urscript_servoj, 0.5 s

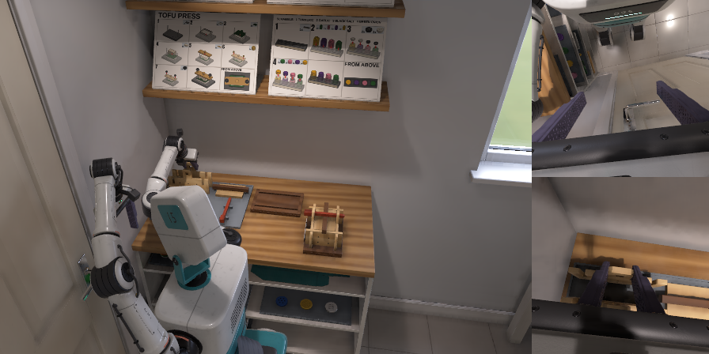R joints 106 7 75 77 78 71 -2, 384 -731 112, 4 -57 -82, -100 -7 0, 39. L joints 156 -3 -104 53 -25 115 -116, 304 -30 315, 0 0 -100, 0 100 0, 128. Torso joints 205. Base. Camera -367 827 1242, 20 -79 -58, -97 -24 -1
servoj([1.8430, 0.1206, 1.3034, 1.3422, 1.3694, 1.2409, -0.0308]) # right
rq_move(176) # right
servoj([2.7232, -0.0587, -1.8126, 0.9290, -0.4354, 2.0099, -2.0271]) # left
rq_move(0) # left
set_torso([0.205])
set_base([0.000, 0.000, 0.0000])

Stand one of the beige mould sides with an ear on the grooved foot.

servoj([1.8803, 0.1326, 1.2739, 1.3085, 1.3428, 1.2749, -0.0257]) # right
rq_move(196) # right
servoj([2.7238, -0.0579, -1.8124, 0.9304, -0.4351, 2.0094, -2.0266]) # left
